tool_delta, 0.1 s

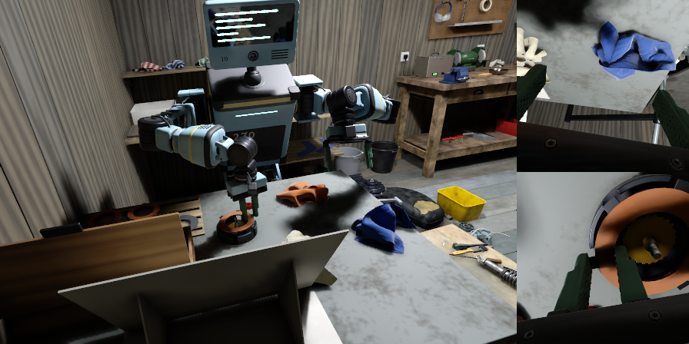R -60 508 801, 2 100 0, -89 2 -46, 25. L 249 385 840, 3 85 -52, 100 1 7, 110. Base. Camera 558, -3 42 91, 100 7 0

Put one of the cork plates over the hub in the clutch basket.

R500501504502500501476 L500500500 B500500500
